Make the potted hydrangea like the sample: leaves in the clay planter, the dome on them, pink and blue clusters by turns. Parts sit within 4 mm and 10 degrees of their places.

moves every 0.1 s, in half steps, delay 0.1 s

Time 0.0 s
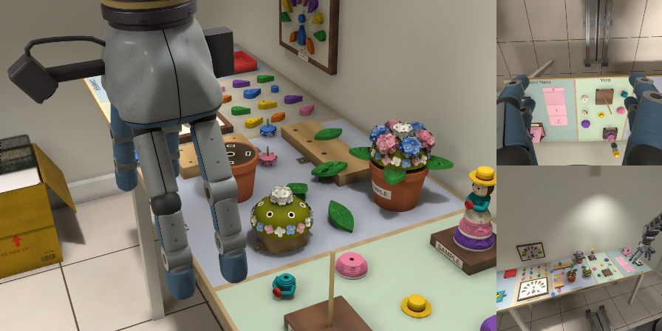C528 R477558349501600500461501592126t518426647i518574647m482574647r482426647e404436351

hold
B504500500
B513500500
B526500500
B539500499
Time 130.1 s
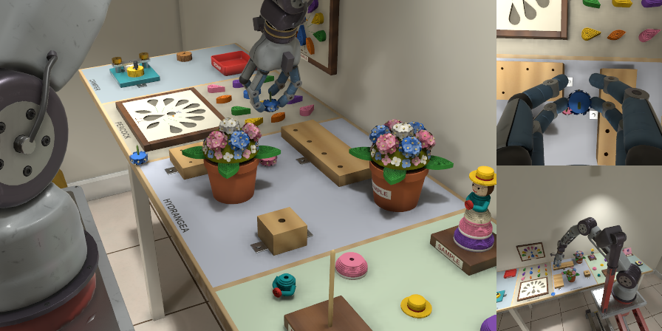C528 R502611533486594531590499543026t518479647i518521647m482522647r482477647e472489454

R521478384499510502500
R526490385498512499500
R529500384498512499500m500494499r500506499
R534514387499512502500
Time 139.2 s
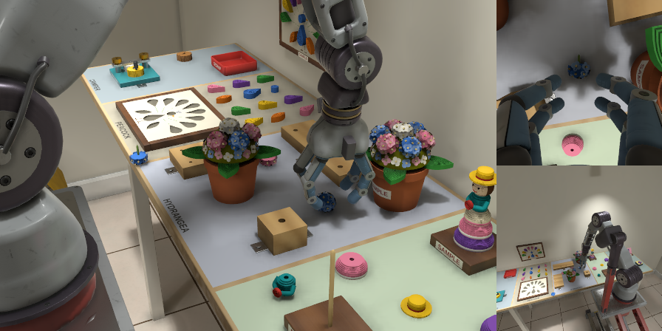C528 R525629470496599514598500522044t518470646i518530647m482530647r482470647e490485433

R499514506i500499500
R500518504t500501500m500499500
R500524504
R501526503i500499500
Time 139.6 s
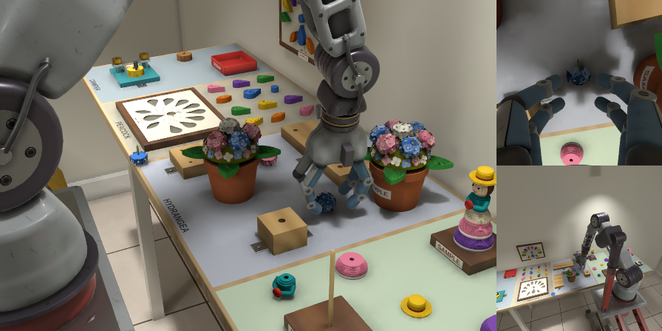C528 R525633472497599515598500522043t518471646i518529647m482529647r482471647e492487434

R499524502
R499518502
hold
hold
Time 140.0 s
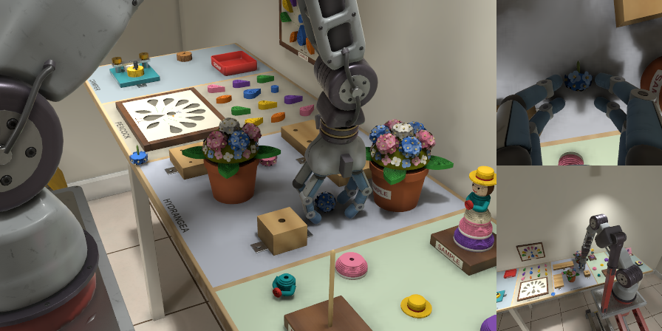C528 R525637472497599516598500522042t518471646i518529647m482529647r482471647e494491436

hold
Rt500502501i500496500m500496500r500503500
Rt500504501i500495500m500494500r500505500
Rt500505500i500495500r500505500
Rt500506500i500495500m500495500r500505500
Rt500503499i500496499m500496499r500503499
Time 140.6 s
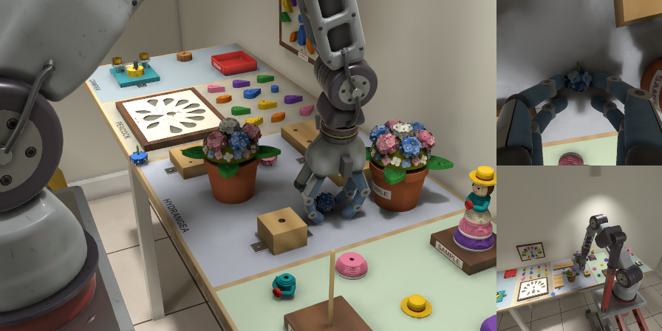C528 R525637472497599516598500522033t518475647i518524647m482524647r482475647e494491436

Rt500504499i500494499m500494499r500505499
R500498500t500505498i500493498m500494498r500505498
R500492500t500505499m500496499r500504499
R495482501
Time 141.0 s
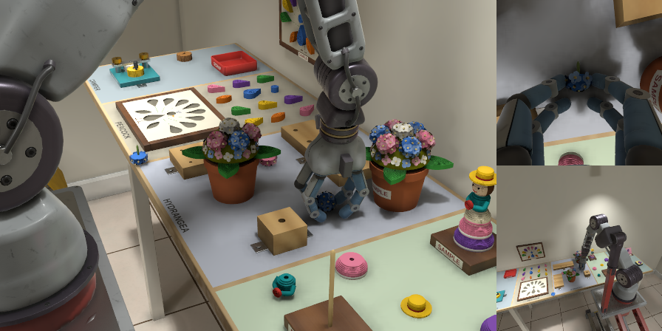C528 R525637472497599516598500522029t518477646i518522647m482518645r482481645e494491436

R481464507
R467442512501510503500
R457418516499530509500
R456404518499550513500
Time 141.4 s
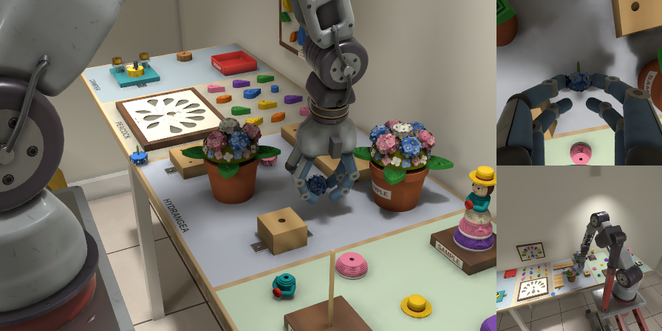C528 R520627474496599516599501516029t518477647i518522647m482517645r482482645e488485435

R454404519498566518500
R451414519496576521500
R444426522495580523500
R438436525494582525500
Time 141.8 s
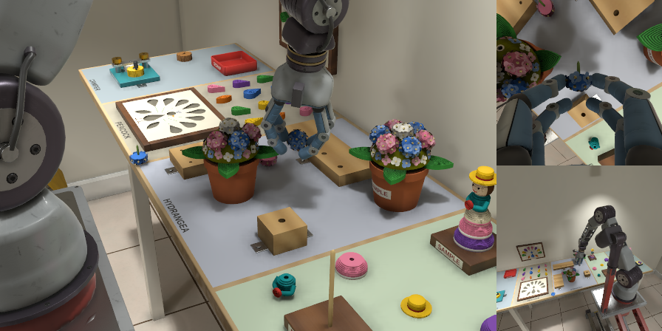C528 R509607478492598518593514466029t518477647i518522647m482517645r482482645e475471429

R432446527494584525500
R427458528492584525500
R422466528492582525500
R419476533491582527500
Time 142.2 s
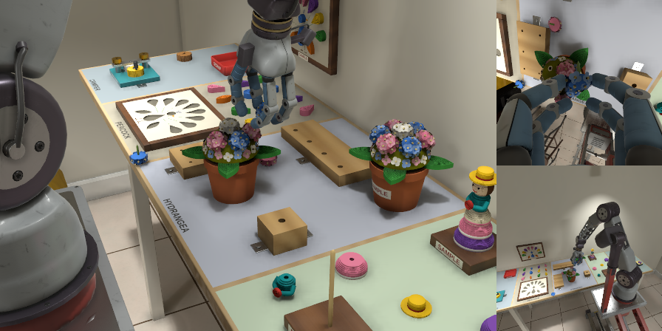C528 R494596484486597520552525418029t518477647i518522647m482517645r482482645e464464425

R414486534489580526500
R411502535489576526500
R409514534490568524500
R424524529490554520500
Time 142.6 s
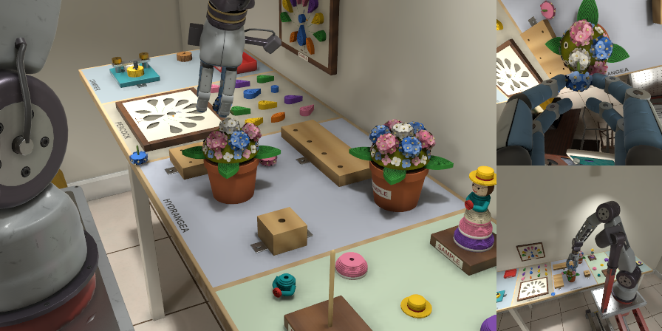C528 R475595492480595523494522403029t518477647i518522647m482517645r482482645e455462426

R448526520493536512500
R475522510497518505500
R491512504501506503500
hold
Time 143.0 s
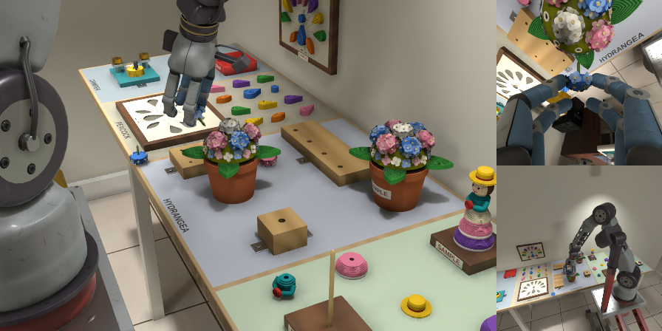C528 R465600495478595524470517406029t518477647i518522647m482517645r482482645e452463432

hold
R503504499
R507510500498498499500
R510516499
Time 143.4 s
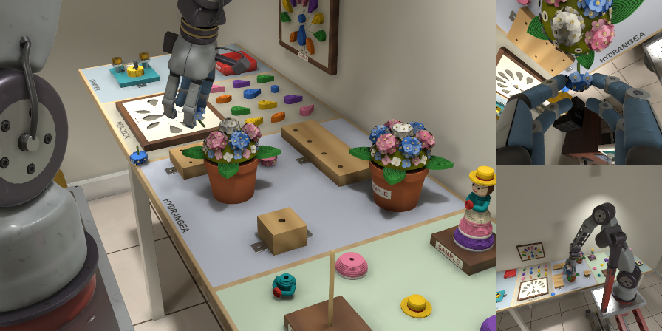C528 R465600495478594524470517406029t518477647i518522647m482517645r482482645e453464432

R512518500498500499500
R517524499
R520526498
R517524499
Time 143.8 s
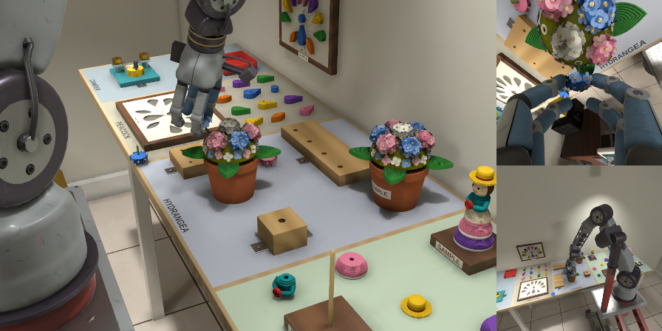C528 R468605495478595523470516406029t518477647i518522647m482517645r482482645e455466435

R512518500
hold
R503502499
hold
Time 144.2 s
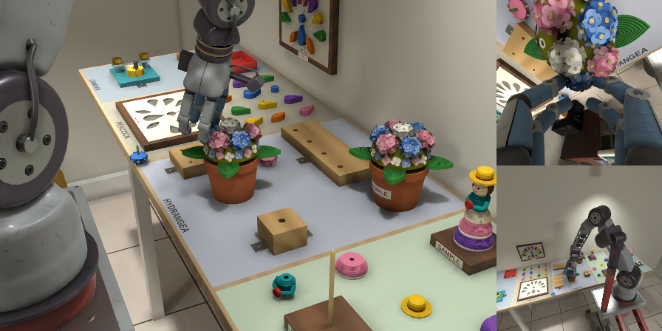C528 R470608495478595523470516406029t518477647i518522647m482517645r482482645e458468437

hold
hold
Rt500503499i500496499
Rt500501500i500499500
Rt500499500i500501500
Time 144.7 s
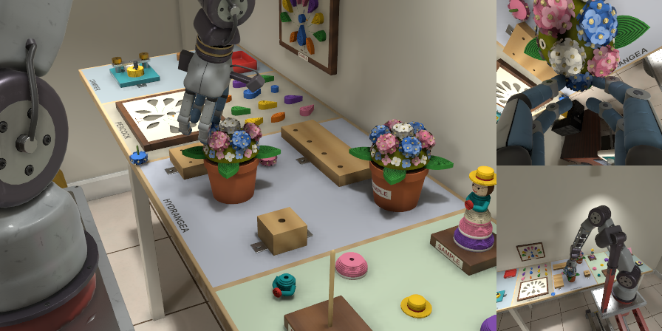C528 R471608495478595523470516406029t518477647i518523647m482517645r482482645e458468437

Rm500501500r500499500
Rt500499500i500501500m500502500r500498500
Rt500499500
Rt500498500i500502500m500503500r500497500
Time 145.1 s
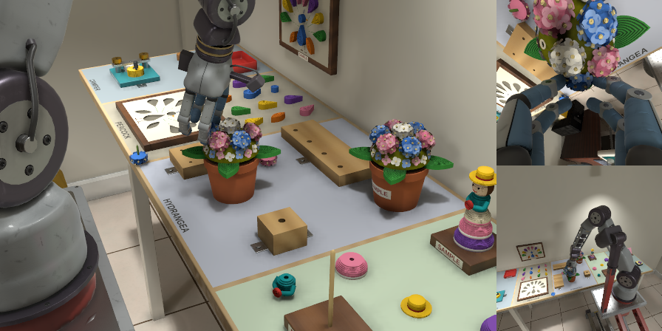C528 R471608495478595523470516406032t518476647i518524647m482518645r482481645e458468437

hold
hold
Rm500504501r500498501
Rm500504501r500497501
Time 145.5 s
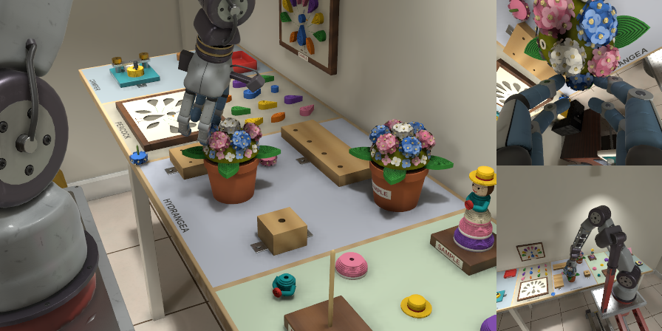C528 R471608495478595523470516406036t518474647i518526647m482520645r482479645e458468437

Rm500504501r500497501
Ri500499500m500503501r500497501
hold
hold
R498494499m500501500
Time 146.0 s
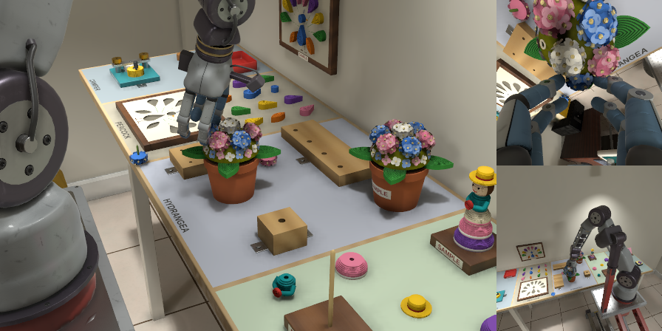C528 R471608495478595523470516406035t518474647i518526647m482525647r482475646e458468437

R497484498
R493470496
R491462495
R493466496
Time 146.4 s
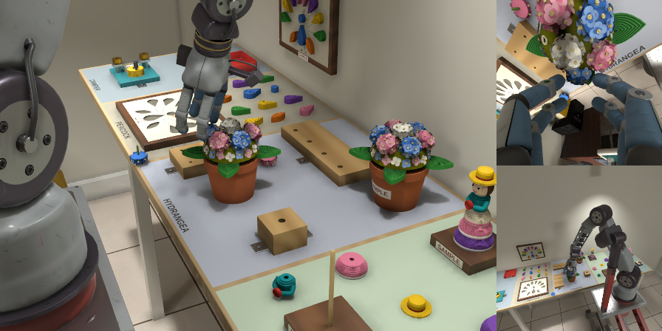C528 R470604495478595523470516406035t518474647i518525647m482525647r482475647e457466435

R496478500
R497490501
hold
hold
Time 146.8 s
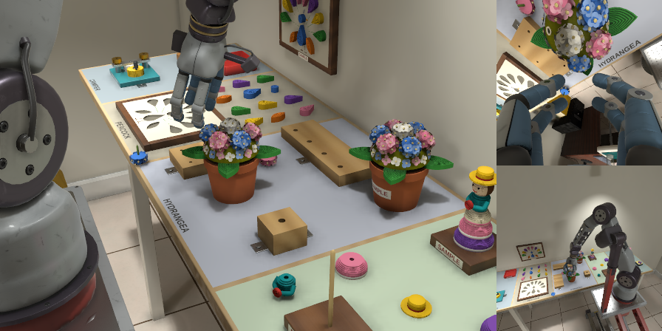C528 R469599494479595523470516406035t518474647i518525647m482525647r482475647e454464431

R509494505502488497500t500499500i500502500m500501500r500498500
R519490514503476490500t500497500i500503500m500503500r500497500
R533488523505454484500r500497500
R544492532506434478500
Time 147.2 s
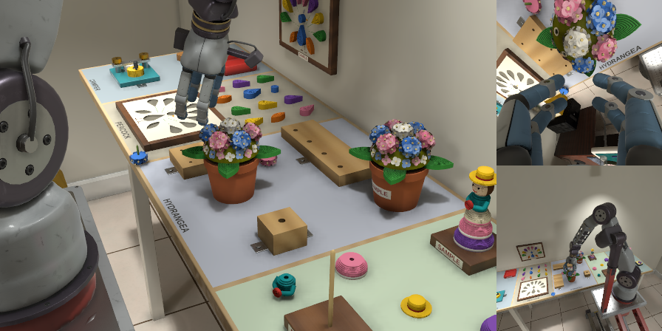C528 R471598495480595522479518404037t518473647i518526647m482526647r482474647e454464431

R549498535508422475500
R546502535508416475500
R542506530506414475500
R539512528503412476500
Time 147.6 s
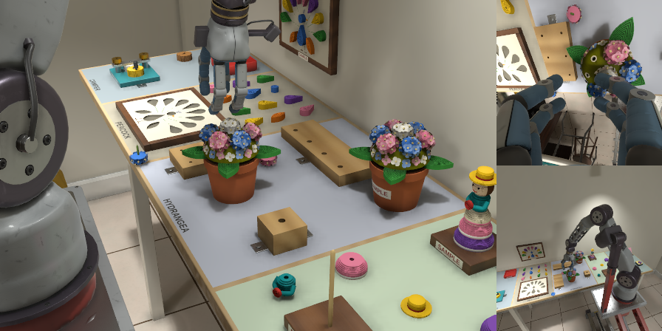C528 R481597502485597518537522410041t518471647i518528647m482528647r482472647e457467436

R537516527503412476500
R535518526502410478500
R534520525499410478500
R532524524498410480500
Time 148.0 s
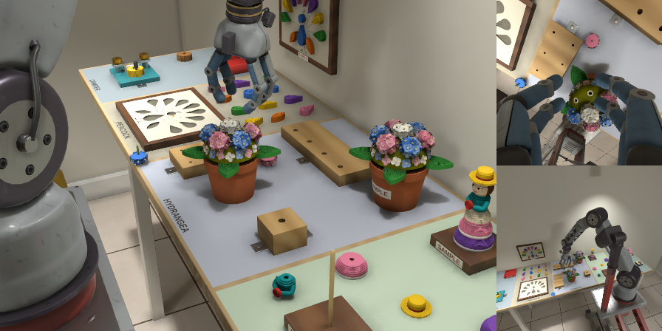C528 R489600508493599512588512453041t518471647i518528647m482528647r482472647e460472442

R530526523496410484500
R529530522493412484500
R525534520492412483500
R525538517491410485500
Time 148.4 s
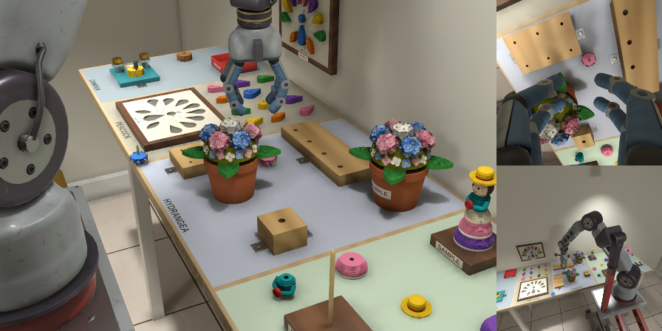C528 R496606513500600506598499518041t518471647i518528647m482528647r482472647e463479449

R525544517488410488500
R522550518487412490500
R517554515487416490500
R514556511486422492500
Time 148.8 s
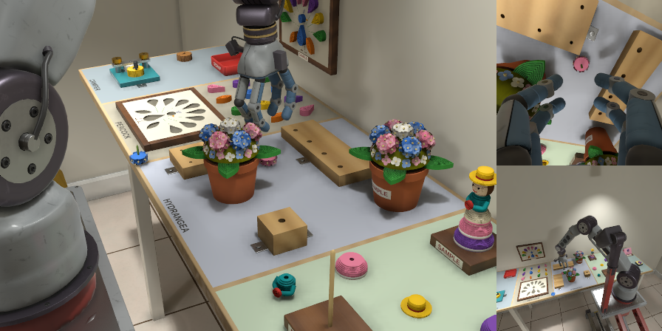C528 R502615517508600500565495576041t518471647i518528647m482528647r482472647e465487457

R510546506489444495500
R505532503494466499500
R502516501498484499500
hold
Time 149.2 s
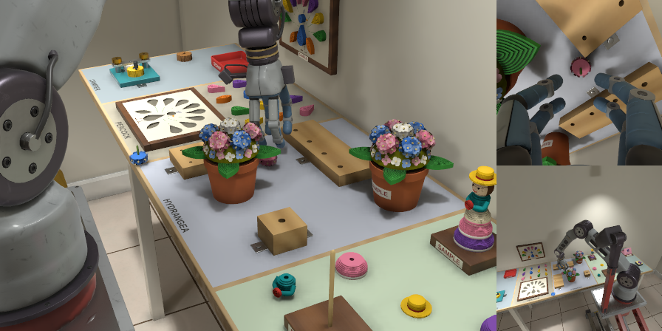C528 R504625518513599497526500596041t518471647i518528647m482528647r482472647e466495462

hold
hold
R501508505500496500500
R502520508500492500500
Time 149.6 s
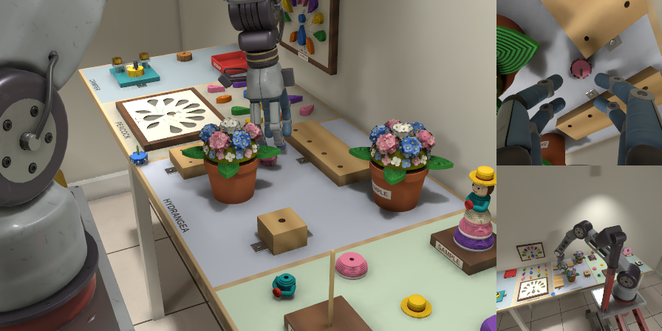C528 R504626519513599497524500597041t518471647i518528647m482528647r482472647e467495463

R503538507500490500500
R503546502500488500500
R504542500
R503528499
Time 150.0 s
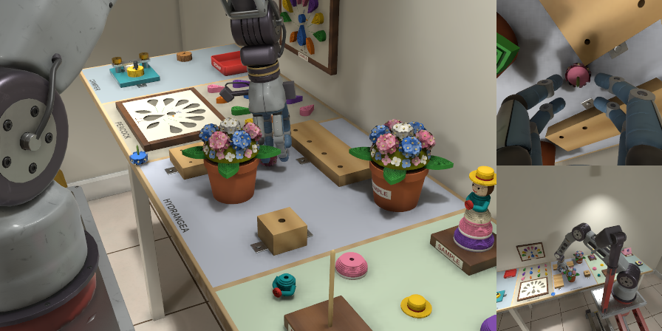C528 R505634520513599497516500599041t518471647i518528647m482528647r482472647e468500465

R502514501501500498500
hold
hold
hold
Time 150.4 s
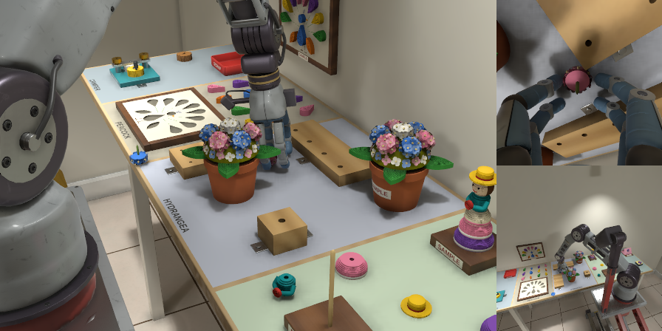C528 R505637520514599498516500599041t518471647i518528647m482528647r482472647e469503467

Rt500504500i500496500m500496500r500504500
Rt500505500i500494500m500495500r500505500
Rt500506500m500495500r500505500
Rt500502500i500499500m500498500r500502500
Rt500504498i500494498m500494498r500506498
Rt500504499
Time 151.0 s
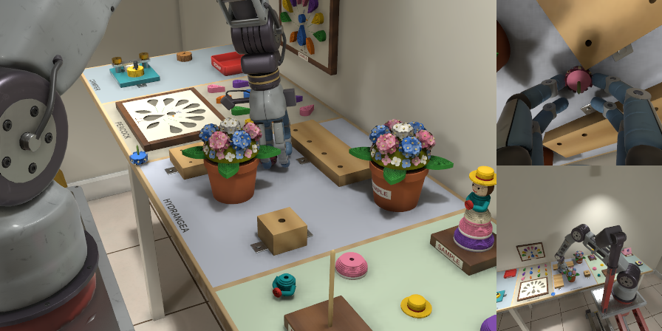C528 R505637520514599498516500599031t518477647i518524647m482524647r482476647e469503467

R500498500m500495499r500505499
R500492500
R500476500500502500500
R503454499500508500500
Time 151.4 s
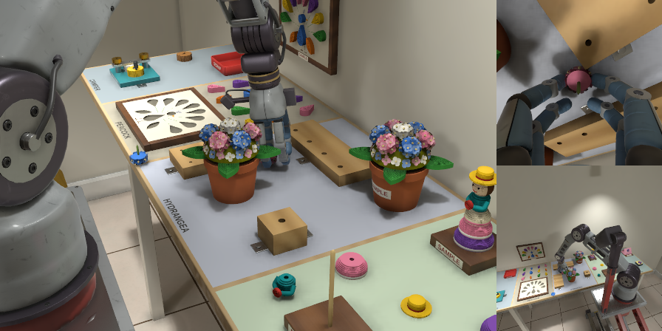C528 R505636520514599498516500599029t518477647i518522646m482519645r482482645e469502467

R516434489501520503500
R536422472501534503500
R549426450501546503500
R549440431499554502500
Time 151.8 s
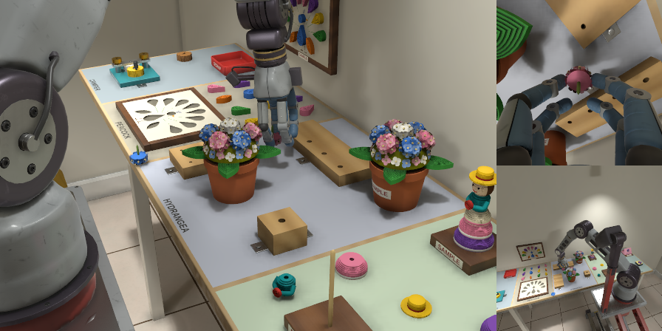C528 R509623517512599497530499595029t518477647i518522646m482518645r482482645e469494461

R543460414499560502500
R534480406499562502500
R525498398499562502500
R514514396498562499500
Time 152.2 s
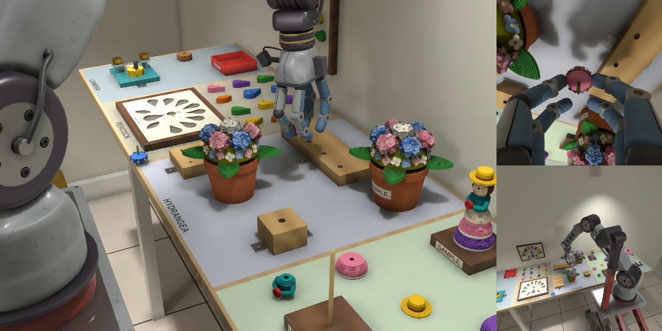C528 R518614499508599492568500573029t518477647i518522646m482518645r482482645e474485449

R505526395497558498500
R500540400497554498500
R505550412497544498500
R515558434497532498500
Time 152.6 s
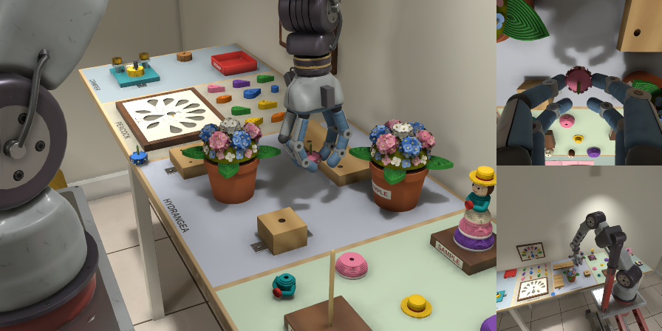C528 R520619477505599488593500537029t518477647i518522646m482518645r482482645e478482441

R523556455498518499500
R526548473500508500500
R522538487
R513532494
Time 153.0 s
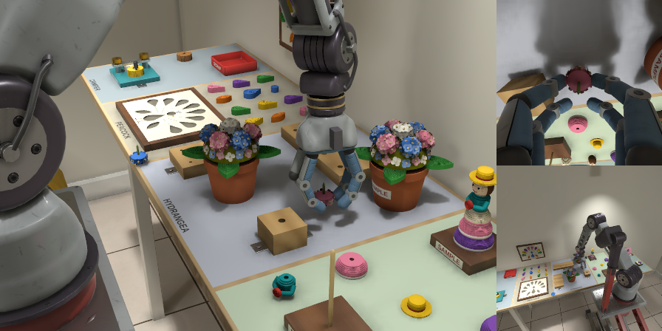C528 R524631466503599487598500522029t518477647i518522646m482518645r482482645e487488441

R507524497
R503516499
R500508500
R500504500
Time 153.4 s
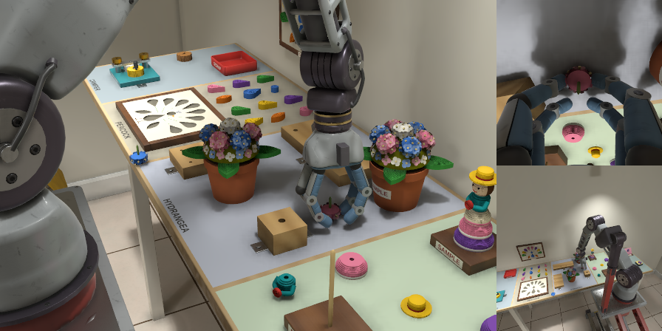C528 R526636465503599487598500522029t518477647i518522646m482518645r482482645e490492442

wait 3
Rt500502500i500498500
Rt500501500i500499500
Rt500499500i500501500m500501500r500499500
hold
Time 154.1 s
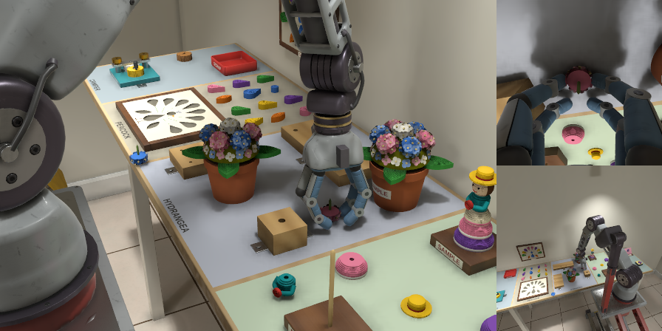C528 R526637465503599487598500522030t518477647i518523647m482518645r482482645e490492442

Rt500498500i500501500m500502500r500498500
Ri500502500m500502500r500498500
Rt500497500i500504500m500504500r500496500
Ri500503500m500506501r500494501
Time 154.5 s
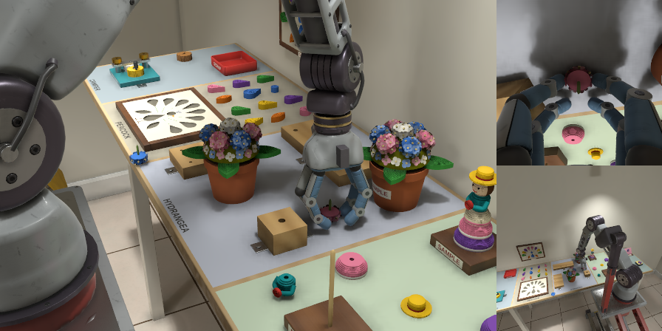C528 R526637465503599487598500522033t518475647i518525647m482520645r482480645e490492442

hold
Rm500504501r500496501
hold
Rm500502500r500498500
R499498502503500502500
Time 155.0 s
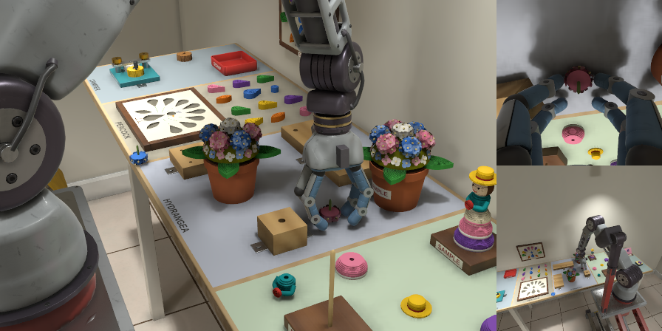C528 R526637465503599487598500522038t518473647i518527647m482526647r482475646e490492442

R499492506510500503500r500499500
R497484512520500505500
R495478520531500507500
R495478520531500507500
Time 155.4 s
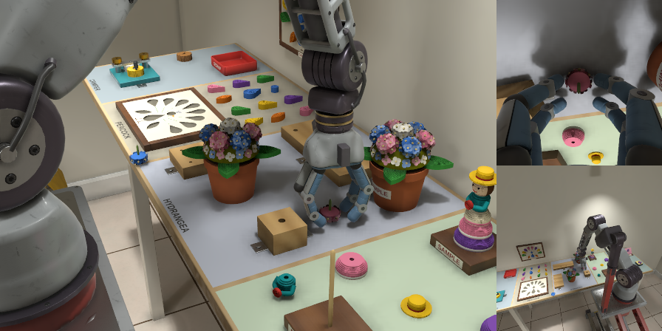C528 R525635466501600495598500522038t518473647i518527647m482527646r482473646e490490440

R498484515525500506500
R499490509517500503500
hold
R499500502
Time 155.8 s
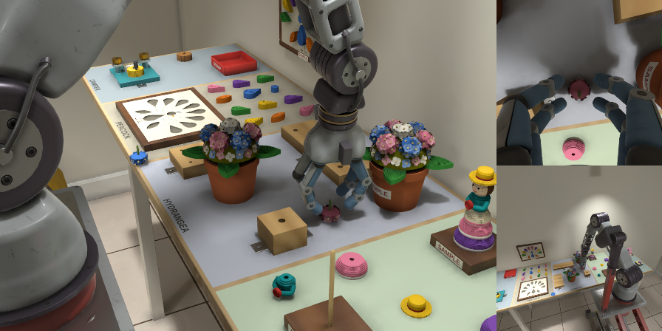C528 R525632470497599513598500522038t518473647i518527647m482527646r482473646e491486434

hold
hold
Rt500504500i500497500m500497500r500503500
Rt500506500i500495500m500495500r500504500
Rr500504500
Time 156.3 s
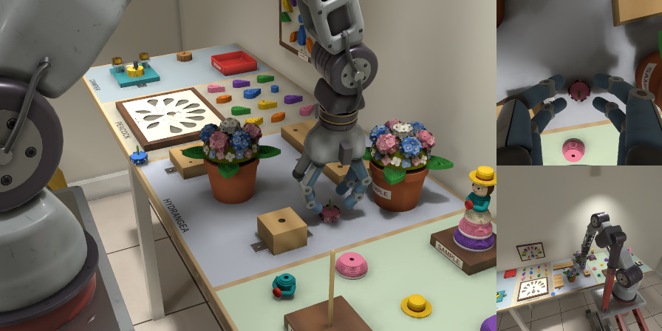C528 R525632471497599514598500522035t518475647i518526647m482526646r482474646e491486434

Rt500506500i500495500m500495500r500504500
Rt500506500i500495500m500495500r500504500
Rt500506500i500495500r500504500
Rt500506500i500495500m500495500r500504500
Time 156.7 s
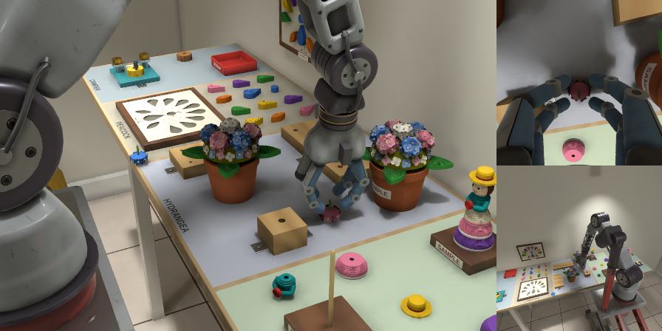C528 R525632470497599514598500522021t518483647i518520647m482520646r482479646e491486434

Rt500506500i500495500m500495500r500504500
Rt500506500i500495500r500504500
Rt500506500i500495500m500495500r500504500
Rt500506500i500495500m500495500r500504500
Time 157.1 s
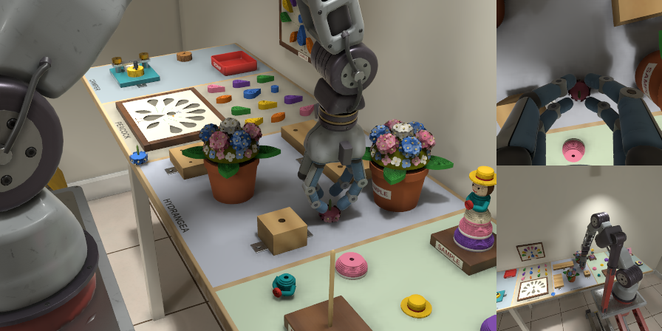C528 R525632470497599514598500522009t518490647i518514647m482515646r482484646e491486434

Rt500505500i500495500m500495500r500504500
Ri500495500m500495500r500504500
Ri500495500m500495500r500504500
R500500504i500494500m500495500r500504500
